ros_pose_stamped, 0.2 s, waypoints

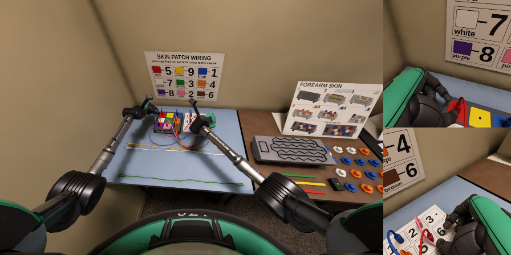R 588 -60 89, 55 29 -78, 43 -90 -3, 9, tips 15 29 124, 15 64 125, 6 44 77, -10 41 65, -21 39 59. L 665 207 84, 35 -52 -78, -86 -51 -5, 7, tips 16 -31 124, 15 -63 125, 6 -43 67, -10 -41 60, -21 -40 54. Base. Head 0 49. Camera 91 1 619, 64 0 -77, 0 -100 0
right_pose: {position: {x: 0.5880, y: -0.0596, z: 0.0894}, orientation: {x: -0.921, y: -0.205, z: -0.319, w: 0.085}}
right_gripper: {position: 0.0094}
right_thumb: {thumb_x: 0.0146, thumb_y: 0.0291, thumb_z: 0.1241}
right_index: {index_x: 0.0151, index_y: 0.0636, index_z: 0.1253}
right_middle: {middle_x: 0.0058, middle_y: 0.0435, middle_z: 0.0766}
right_ring: {ring_x: -0.0103, ring_y: 0.0412, ring_z: 0.0652}
right_little: {little_x: -0.0214, little_y: 0.0394, little_z: 0.0591}
left_pose: {position: {x: 0.6649, y: 0.2066, z: 0.0835}, orientation: {x: 0.816, y: -0.474, z: 0.297, w: 0.143}}
left_gripper: {position: 0.0069}
left_thumb: {thumb_x: 0.0160, thumb_y: -0.0312, thumb_z: 0.1239}
left_index: {index_x: 0.0153, index_y: -0.0627, index_z: 0.1255}
left_middle: {middle_x: 0.0063, middle_y: -0.0434, middle_z: 0.0670}
left_ring: {ring_x: -0.0096, ring_y: -0.0406, ring_z: 0.0596}
left_little: {little_x: -0.0214, little_y: -0.0396, little_z: 0.0542}
base: {forward: 0.0000, left: 0.0000, turn_left: 0.000}
head: {pan: 0.002, tilt: 0.849}

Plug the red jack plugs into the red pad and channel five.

right_pose: {position: {x: 0.5402, y: -0.0826, z: 0.1161}, orientation: {x: -0.921, y: -0.205, z: -0.319, w: 0.086}}
right_gripper: {position: 0.0082}
right_thumb: {thumb_x: 0.0147, thumb_y: 0.0301, thumb_z: 0.1241}
right_index: {index_x: 0.0149, index_y: 0.0633, index_z: 0.1253}
right_middle: {middle_x: 0.0058, middle_y: 0.0435, middle_z: 0.0746}
right_ring: {ring_x: -0.0103, ring_y: 0.0402, ring_z: 0.0656}
right_little: {little_x: -0.0209, little_y: 0.0394, little_z: 0.0594}
left_pose: {position: {x: 0.6325, y: 0.2222, z: 0.1089}, orientation: {x: 0.810, y: -0.493, z: 0.298, w: 0.110}}
left_gripper: {position: 0.0071}
left_thumb: {thumb_x: 0.0156, thumb_y: -0.0309, thumb_z: 0.1239}
left_index: {index_x: 0.0149, index_y: -0.0628, index_z: 0.1255}
left_middle: {middle_x: 0.0063, middle_y: -0.0435, middle_z: 0.0693}
left_ring: {ring_x: -0.0096, ring_y: -0.0386, ring_z: 0.0626}
left_little: {little_x: -0.0210, little_y: -0.0398, little_z: 0.0555}
head: {pan: 0.001, tilt: 0.848}
